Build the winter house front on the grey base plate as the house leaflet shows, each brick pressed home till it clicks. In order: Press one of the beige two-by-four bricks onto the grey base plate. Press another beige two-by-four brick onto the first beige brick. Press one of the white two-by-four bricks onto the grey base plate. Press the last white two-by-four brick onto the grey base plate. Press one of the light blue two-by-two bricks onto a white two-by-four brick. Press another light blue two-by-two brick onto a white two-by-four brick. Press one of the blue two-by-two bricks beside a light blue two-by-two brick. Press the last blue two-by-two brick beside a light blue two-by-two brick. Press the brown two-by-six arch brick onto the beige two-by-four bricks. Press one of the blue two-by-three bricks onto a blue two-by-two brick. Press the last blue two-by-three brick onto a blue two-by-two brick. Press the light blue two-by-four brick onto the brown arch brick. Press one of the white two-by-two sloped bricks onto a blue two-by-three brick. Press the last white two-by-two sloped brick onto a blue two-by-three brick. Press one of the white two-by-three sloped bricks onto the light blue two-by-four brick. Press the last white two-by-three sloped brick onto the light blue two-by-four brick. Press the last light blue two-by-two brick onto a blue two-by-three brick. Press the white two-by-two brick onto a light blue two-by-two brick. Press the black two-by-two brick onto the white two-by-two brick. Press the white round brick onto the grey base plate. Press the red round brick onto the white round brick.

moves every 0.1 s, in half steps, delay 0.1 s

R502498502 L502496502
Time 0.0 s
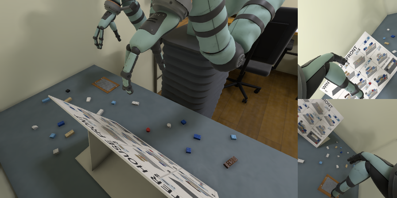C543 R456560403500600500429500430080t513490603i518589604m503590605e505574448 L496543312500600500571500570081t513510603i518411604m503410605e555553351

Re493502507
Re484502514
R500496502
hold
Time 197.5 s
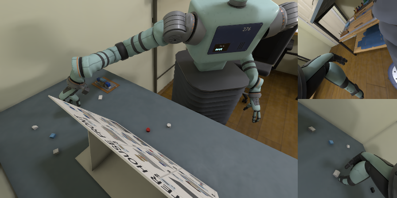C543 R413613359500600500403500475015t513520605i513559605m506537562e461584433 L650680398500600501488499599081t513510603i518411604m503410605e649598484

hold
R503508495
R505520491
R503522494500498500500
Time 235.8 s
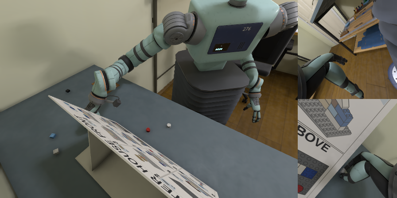C543 R439619338500600500419500442003t513528604i513552605m505537559e466596423 L650680398500600501488499599081t513510603i518411604m503410605e649598484

Rm500500497
hold
R500494500
R500482500m500500498
R502468502
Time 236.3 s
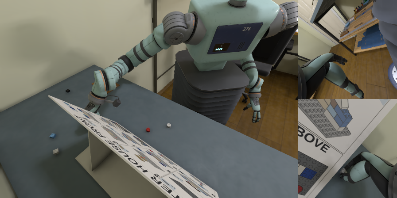C543 R439619338500600500419500442003t513528604i513552605m505537556e466596423 L650680398500600501488499599081t513510603i518411604m503410605e649598484

R503448506500498500500
R502432514m500500498
R497424535500494500500
R494426561500492500500e494474547
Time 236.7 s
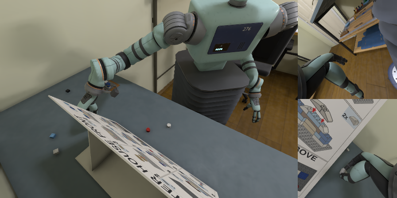C543 R439607340500600500419500441003t513528604i513552605m505537554e463592423 L650680398500600501488499599081t513510603i518411604m503410605e649598484

R493454594500490500500e522498574
R490484618500490500500e549516594
R487494631500490500500e566520600
R488498633502488500500e573518595
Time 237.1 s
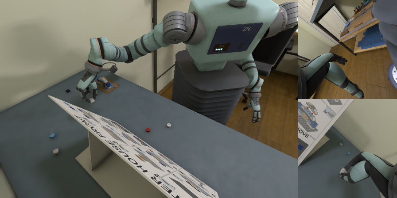C543 R436599362500600499424500435003t513528604i513552605m505537553e467591438 L650680398500600501488499599081t513510603i518411604m503410605e649598484

R487500629502488500500e574512581
R489498625502488500500e572508571
R490498618502490500500e566502558
R490500606502492500500e559500547
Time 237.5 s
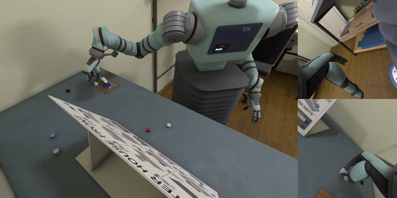C543 R433599390500600499431500428003t513528604i513552605m505537553e482594456 L650680398500600501488499599081t513510603i518411604m503410605e649598484

R490504592502494500500e549500534
R492510578502494500500e541504523
R495522555e533514508
R498532533500498500500
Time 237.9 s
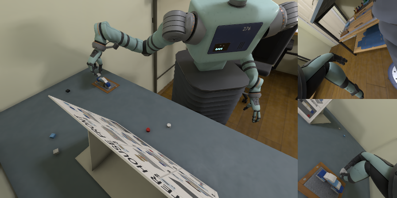C543 R431601409500600500435500424003t513528604i513552605m505537553e493594464 L650680398500600501488499599081t513510603i518411604m503410605e649598484

R500530514
R501524506
R500516500502500500500
R500508498
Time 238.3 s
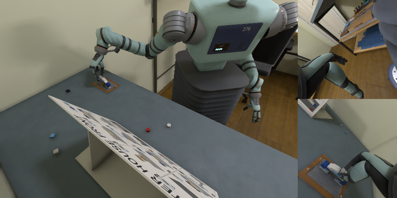C543 R430608412500600500435500424003t513528604i513552605m505537553e498599463 L650680398500600501488499599081t513510603i518411604m503410605e649598484

hold
R502498500
hold
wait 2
R505498495
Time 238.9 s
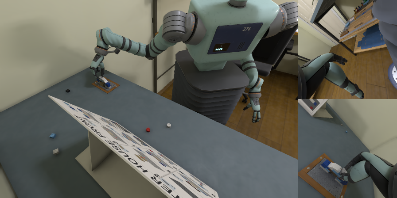C543 R430608412500600500435500424003t513528604i513552605m505537553e499599462 L650680398500600501488499599081t513510603i518411604m503410605e649598484

R511498494
R512498498
R509498505
R507498505
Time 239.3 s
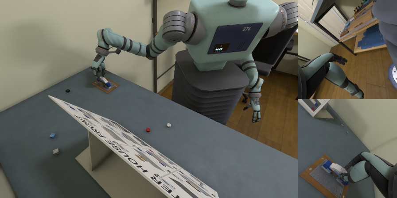C543 R432609412500600500435500424003t512529604i513552605m505537553e500600463 L650680398500600501488499599081t513510603i518411604m503410605e649598484

R505498505
hold
hold
hold
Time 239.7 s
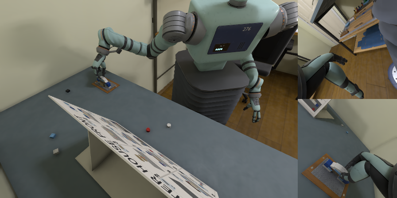C543 R432608413500600500435500424002t512530604i513553605m505537553e501599463 L650680398500600501488499599081t513510603i518411604m503410605e649598484

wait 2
R498500500t502509497i502488497m500501499
R496502499t502507497i501489497
R498502498t502506498i502490498
Rt501505498i501491497
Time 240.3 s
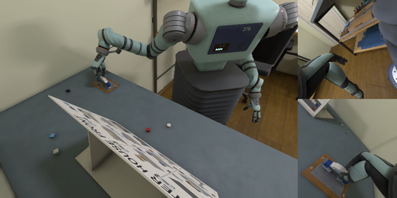C543 R432609412500600500435500424003t513530604i513553605m505538552e500599463 L650680398500600501488499599081t513510603i518411604m503410605e649598484

R500498500i501492498m500500501
R500496500t501504499i501494498e499504496
Rt500502500i500498500m500500501
Rt501500500i500501500m500500499
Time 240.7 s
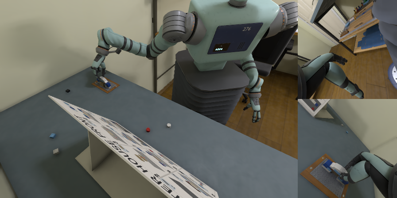C543 R432608412500600500435500424004t513528604i513553605m505538553e500600463 L650680398500600501488499599081t513510603i518411604m503410605e649598484

Rt500499500i500502500m500500499
Rt500498500i500502500
Rt500498500i500502500
R502496500
Rt500498500m500500502
Rt500498500m500499505
R502488500t500498500i500499500m500499507
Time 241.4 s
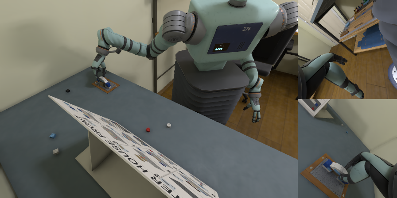C543 R432608412500600500435500424009t513526604i513556606m505538552e500600463 L650680398500600501488499599081t513510603i518411604m503410605e649598484

R500482500498500498500t500498500m500498505
R494486503490500489500m500500505
R491494507483500480500m500500504
R487496510480500474500
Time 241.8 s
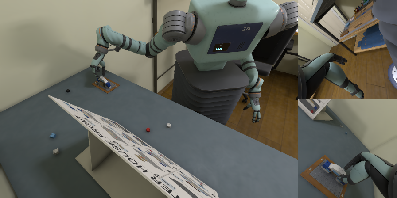C543 R431606413504600497435500424010t513524604i513556606m506536559e498597464 L650680398500600501488499599081t513510603i518411604m503410605e649598484

R487498508481500476500
R494498503488500485500
R500496500
R502496500
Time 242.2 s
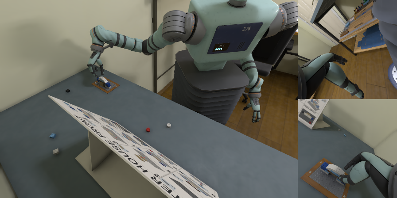C543 R429606414520597485435501424010t513523604i513556606m506536562e495593465 L650680398500600501488499599081t513510603i518411604m503410605e649598484

Rt500502500i500496500
Rt499505500i500494500
Rt500504500
Rt500504500i501493500
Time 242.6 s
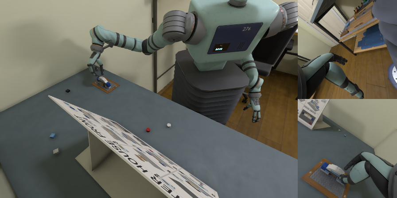C543 R429606414520597485435501424007t513525604i513553606m506536562e495593466 L650680398500600501488499599081t513510603i518411604m503410605e649598484

Rt500504500i501494500
Rt500504500i501494499
Rt500504500i501494499
Rt500504500
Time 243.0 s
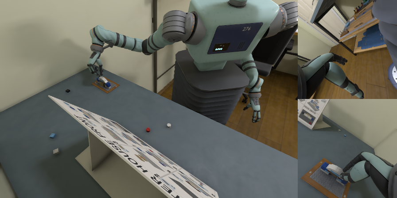C543 R429606414520597485435501424000t513530604i514546606m506536562e495593466 L650680398500600501488499599081t513510603i518411604m503410605e649598484

Rt500504500
R502500498t500505500e501510494
R502504498t500502499
R504508497t501506498i501493498m500500499
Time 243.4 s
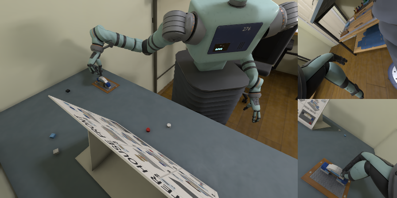C543 R429606414520597485435501424000t513533605i514543605m506536562e495594465 L650680398500600501488499599081t513510603i518411604m503410605e649598484

R504510497t500504498i500494498m500500498
R506514497500500500500m500500497
R505518495t500506498i501493497
R505524493m500500497
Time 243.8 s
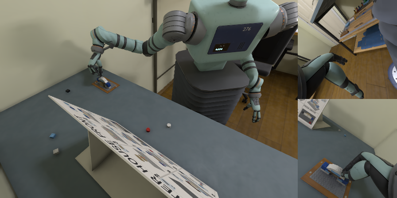C543 R430607414519597484435500424000t513534604i514543605m506536560e495595464 L650680398500600501488499599081t513510603i518411604m503410605e649598484

R505530493
Rm500500497
R507530495i501493498
hold
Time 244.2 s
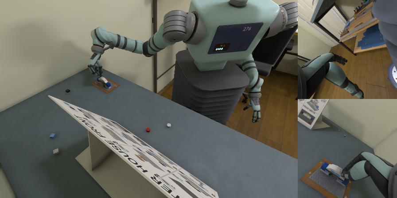C543 R429607413519597483435499424000t512534604i514542605m506536557e495596464 L650680398500600501488499599081t513510603i518411604m503410605e649598484

Rm500501499
Rm500501499
Rt501506499i501496499
Rm500500502
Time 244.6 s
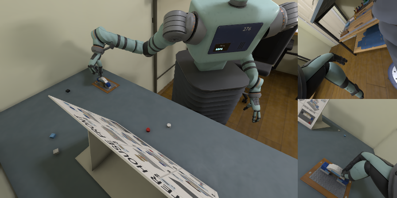C543 R430608413519597483435499424000t512533605i514541605m506537555e495596464 L650680398500600501488499599081t513510603i518411604m503410605e649598484

R505520495t501505499i501497499
R504510497t501504499i500499500m500499504
R502500500
R502490500m500500503
R502482500t501509498i501493498m500500501
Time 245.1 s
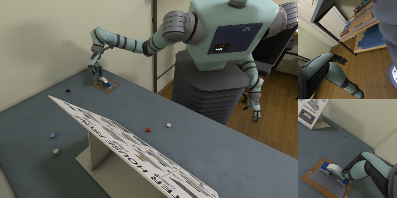C543 R430608414520597484435501424000t512533605i514542605m506536559e495595465 L650680398500600501488499599081t513510603i518411604m503410605e649598484

R502476500502500502500t501509497m500500498e494492503
R504478497510500511500
R505482495517500522500t501506498i501494498
R507484493520500526500t501501499i500499499m500500501
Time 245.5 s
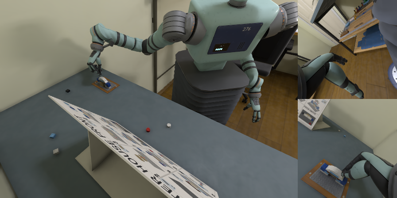C543 R430604414516598487435501424000t512535605i514543605m506536558e495593465 L650680398500600501488499599081t513510603i518411604m503410605e649598484

R507486493519500524500t501492500i499509501m500500503
R505490495512500515500t501487500i499515500m500500504
R502494498505500505500t501488500i499516500
Rt500491500m500500502
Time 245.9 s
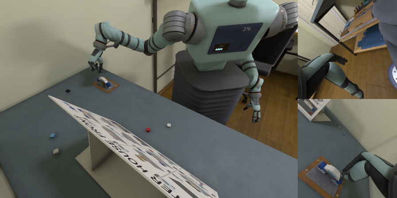C543 R430602413500600499435500424001t513529605i513548607m506536560e496594466 L650680398500600501488499599081t513510603i518411604m503410605e649598484

hold
hold
hold
hold
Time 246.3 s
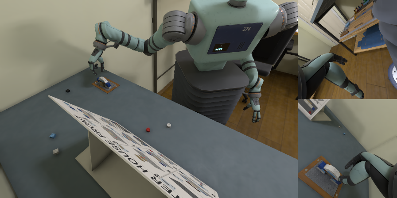C543 R430602413500600500435500424015t513520605i513559605m506536562e496594466 L650680398500600501488499599081t513510603i518411604m503410605e649598484

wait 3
R500500498
hold
R502498498
hold
hold
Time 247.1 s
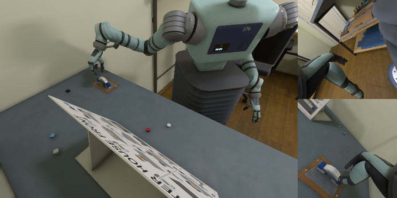C543 R430602413500600500435500424015t513520605i513559605m506536562e496594465 L650680398500600501488499599081t513510603i518411604m503410605e649598484

R497488490
R493480479500498500500
R486486459500494500500e463494483
R478496440500492500500e453504468
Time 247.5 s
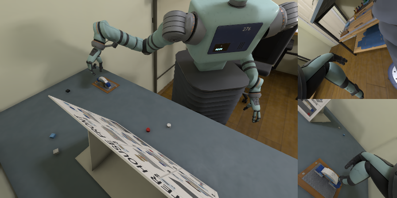C543 R429600410500600500436500423015t513520605i513559605m506536562e494593465 L650680398500600501488499599081t513510603i518411604m503410605e649598484

R469504421500488500500e443506455
R465510408500484500500e438508442
R462512398500482500500e436508430
R459512393500480502500e437508420
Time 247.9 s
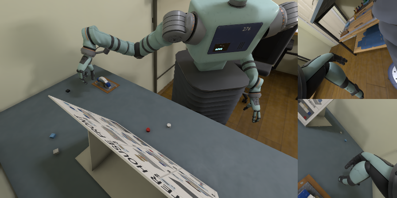C543 R422602391501600500444501417015t513520605i513559605m506536562e482594455 L650680398500600501488499599081t513510603i518411604m503410605e649598484

R457512391500478502500e440504413
R457512391498478502500e445500409
R459512391498478502500e451494406
R459512391500480502500e456490401
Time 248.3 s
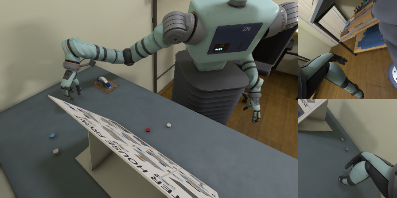C543 R413605367501600500459501409015t513520605i513559605m506536562e468594436 L650680398500600501488499599081t513510603i518411604m503410605e649598484

R459510394498480502500e462484400
R462510400498482502500e471480403
R468510412498484502500e477478408
R471508423498486502500
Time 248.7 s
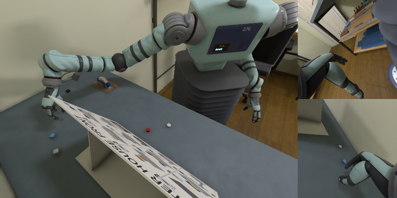C543 R404609344501600501472501404015t513520605i513559605m506536562e460590414 L650680398500600501488499599081t513510603i518411604m503410605e649598484

R476508439498490502500
R481508452498494502500
R488510467498496502500
R493510481
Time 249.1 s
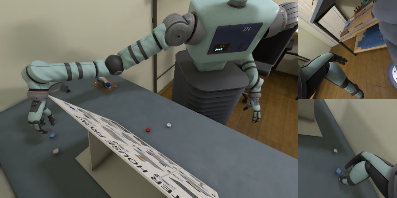C543 R399611331501600500479500402015t513520605i513559605m506536562e457584399 L650680398500600501488499599081t513510603i518411604m503410605e649598484

hold
hold
R502498502
hold
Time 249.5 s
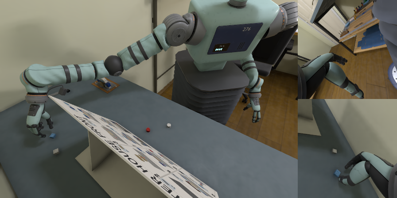C543 R399613330500600500480500402015t513520605i513559605m506536562e457583396 L650680398500600501488499599081t513510603i518411604m503410605e649598484

R502496502
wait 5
R501494504
hold
hold
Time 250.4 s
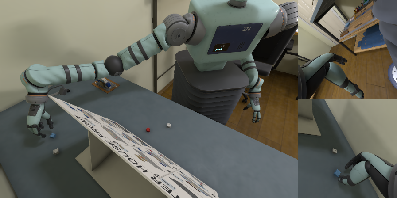C543 R399613330500600500480500402015t513520605i513559605m506536562e457584396 L650680398500600501488499599081t513510603i518411604m503410605e649598484

hold
R508508499
R512520498
R508520499
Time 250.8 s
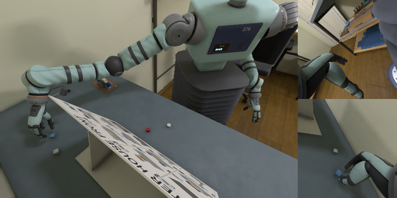C543 R399614330500600500480500402015t513520605i513559605m506536562e458584396 L650680398500600501488499599081t513510603i518411604m503410605e649598484

R504516501
R502514502
R500510502
hold
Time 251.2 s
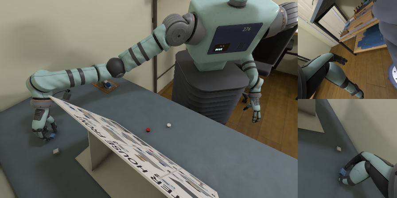C543 R400619329500600500480500402015t513520605i513559605m506536562e459587396 L650680398500600501488499599081t513510603i518411604m503410605e649598484

hold
Rt500504500i500497500
Rt500506500i500495500
Rt500506500
Rt500505500i500495500
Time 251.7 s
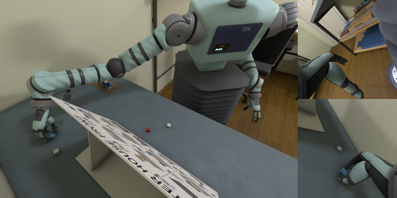C543 R400619330500600500480500402011t513523605i513556605m506536562e459587396 L650680398500600501488499599081t513510603i518411604m503410605e649598484

Rt500505500i500495500
Rt500505500i500495500
Rt500503499i500497499
Rt500507497i501492497m500500499
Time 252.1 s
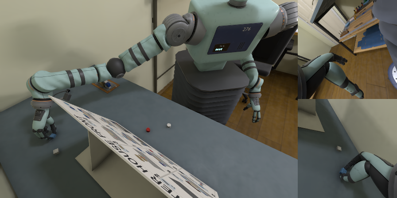C543 R400619330500600500480500402005t513527605i513553606m506536562e459587396 L650680398500600501488499599081t513510603i518411604m503410605e649598484

Rt501512495i502488495m500500497
Rt501514495i502487495
Rm500500497
Ri502488496m500500497
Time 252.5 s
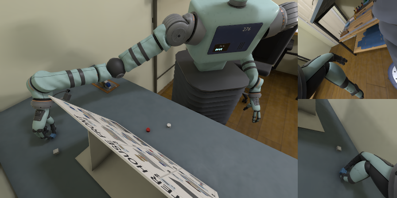C543 R400619330500600500480500402003t513528604i513551605m506536560e459587396 L650680398500600501488499599081t513510603i518411604m503410605e649598484

hold
Rm500500497
hold
R502494502
R505486507m500500498
R510476517
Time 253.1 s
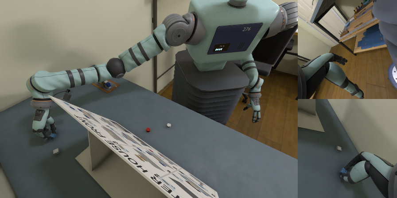C543 R400619330500600500480500402003t513528604i513551605m506537556e459587396 L650680398500600501488499599081t513510603i518411604m503410605e649598484

R521474534500504500500
R531478552500508500500m500501498
R542482571500512500500
R550484586500516498500e529536593
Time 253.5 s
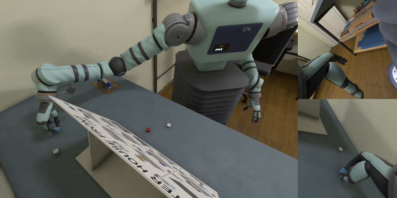C543 R404615336499600500477500403003t513528604i513551605m506537554e460590406 L650680398500600501488499599081t513510603i518411604m503410605e649598484

R558484597500520498500e538534600
R561484605500522498500e544526605
R563482609500524498500e553516606
R563482609502524498500e558508601
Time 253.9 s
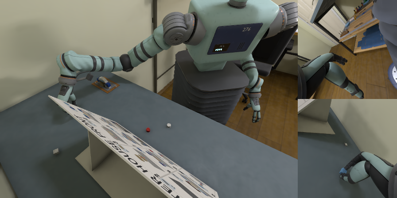C543 R415612357499600500463499407004t513528604i513551605m506538553e467597428 L650680398500600501488499599081t513510603i518411604m503410605e649598484

R563484605502522498500e561502595
R560486601502522498500e567498590
R555486593500520498500e567494580
R550486586500518498500e568492568
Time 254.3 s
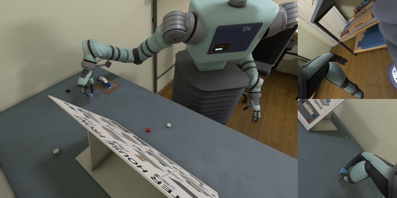C543 R428609380499600500447499415004t513528604i513551605m506538553e481599450 L650680398500600501488499599081t513510603i518411604m503410605e649598484

R544488575502516498500e562492556
R539490565502512498500e557492545
R531500552500508498500
R523508539500506498500
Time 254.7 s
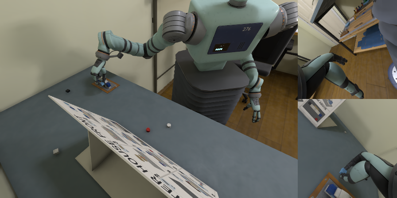C543 R437606398499600500437500422004t513528604i513551605m506538553e495597462 L650680398500600501488499599081t513510603i518411604m503410605e649598484

R516514526
R508516511
R503512504
R502508500
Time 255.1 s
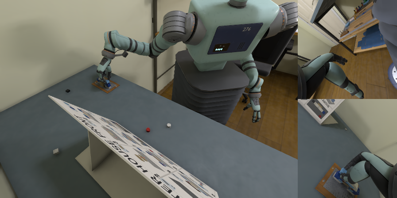C543 R441610404500600500435500424004t513528604i513551605m506538553e503599465 L650680398500600501488499599081t513510603i518411604m503410605e649598484

hold
hold
R500498500
hold
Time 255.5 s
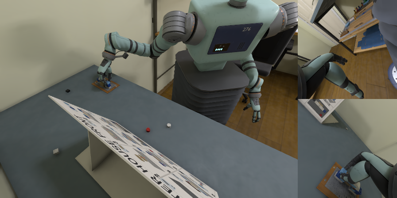C543 R441611404500600500435500424004t513528604i513551605m506538553e504600464 L650680398500600501488499599081t513510603i518411604m503410605e649598484

hold
hold
hold
R500498498
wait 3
R498498502
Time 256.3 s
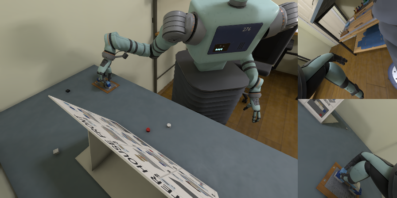C543 R441611404500600500435500424004t513528604i513551605m506538553e504600464 L650680398500600501488499599081t513510603i518411604m503410605e649598484

R499498504
hold
R504498501
R506498503
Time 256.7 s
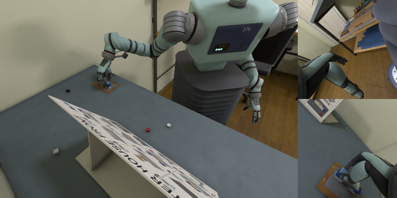C543 R440611404500600500435500424004t513528604i513551605m506538553e504600465 L650680398500600501488499599081t513510603i518411604m503410605e649598484

R505498503
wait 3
Rt502511496
hold
hold
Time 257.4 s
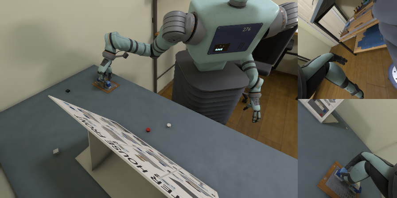C543 R441611405500600500435500424003t513529604i513552605m506538553e505600465 L650680398500600501488499599081t513510603i518411604m503410605e649598484

R500498498t503520492i505477490m500500501
R499500496t504531484i507467481
R499502496t505534481i508465478
R500506498
